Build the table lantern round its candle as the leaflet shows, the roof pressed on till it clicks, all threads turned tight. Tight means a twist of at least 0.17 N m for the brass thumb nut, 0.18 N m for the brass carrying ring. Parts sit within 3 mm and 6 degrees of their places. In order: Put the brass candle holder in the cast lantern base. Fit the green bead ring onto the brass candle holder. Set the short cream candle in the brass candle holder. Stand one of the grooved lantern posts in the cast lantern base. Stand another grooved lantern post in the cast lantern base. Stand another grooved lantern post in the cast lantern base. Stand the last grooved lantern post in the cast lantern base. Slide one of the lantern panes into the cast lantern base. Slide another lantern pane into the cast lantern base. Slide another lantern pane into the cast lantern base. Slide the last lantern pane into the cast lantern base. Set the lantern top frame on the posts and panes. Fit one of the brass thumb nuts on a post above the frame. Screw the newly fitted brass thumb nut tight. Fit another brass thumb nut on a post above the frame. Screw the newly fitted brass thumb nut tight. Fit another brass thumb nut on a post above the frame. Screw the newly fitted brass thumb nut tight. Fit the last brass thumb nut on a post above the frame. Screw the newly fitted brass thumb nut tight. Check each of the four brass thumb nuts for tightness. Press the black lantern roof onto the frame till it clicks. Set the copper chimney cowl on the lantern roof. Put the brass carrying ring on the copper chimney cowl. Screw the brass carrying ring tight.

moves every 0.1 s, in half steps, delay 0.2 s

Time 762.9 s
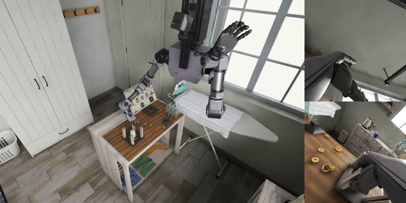C537 R451799549500600497577498436016t515532624i522564625m505563625r488543556l472540551e485710606 L570549407490475404465591480096t515512623i526395624m505394625r484394622l460398603e592662441

R500508500
hold
hold
Rt501517494i499491497m500490495
Rt500506499i500497499m500496499
Rt500499500i500501500m500501500
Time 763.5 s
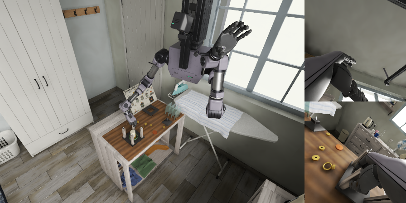C537 R451802549500600497577498436016t515532624i522564625m505563625r488543556l472540551e485711603 L570549407490475404465591480096t515512623i526395624m505394625r484394622l460398603e592662441

R498500500
Ri500501500m500501500
Rt500500499i500501500m500501500
Rt500498500i500503500m500503500
Rt500492500i501507500m500507500r500499503l500499502
Rr500498506l501498505
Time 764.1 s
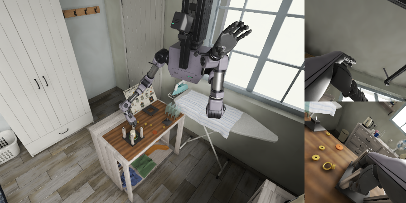C537 R451802549500600498577498436021t515529624i522566625m505565626r488543556l472540551e485711603 L570549407490475404465592480096t515512623i526395624m505394625r484394622l460398603e593662441

Rt500495500i500504500r500497507l501498506
Ri500500501r500498506l500499505
Ri500499500r500499504l500499503
Ri500499500r500500503l500500502
hold
